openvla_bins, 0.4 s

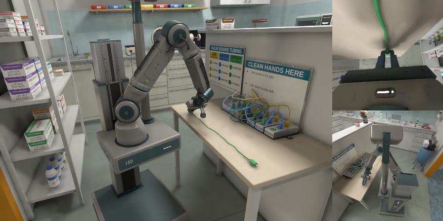R 155 -3 1232, -20 35 91, -94 18 -28, 14. Base. Camera 1193, -5 -93 -37

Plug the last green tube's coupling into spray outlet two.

138 107 111 90 108 96 0 128 128 128
